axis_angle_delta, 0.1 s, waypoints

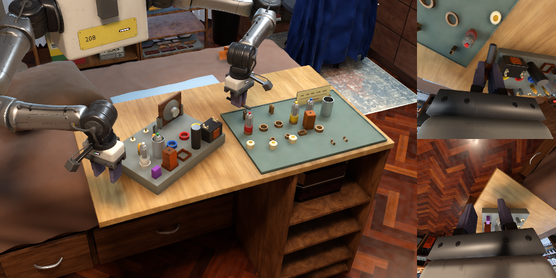R 579 -236 979, 0 0 -100, -87 -49 0, 42. L 446 290 942, 0 0 -100, 28 -96 0, 12. Base. Camera 1488 -525 1829, -65 43 -62, 55 84 1

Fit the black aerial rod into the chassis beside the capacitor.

right rotation: 0.21 -0.01 0.98 0.8
left position: -0.2 -1.6 0.0; rotation: 0.00 0.00 -1.00 13.7; gripper: 0.0
base: 0.0 0.0 0.0
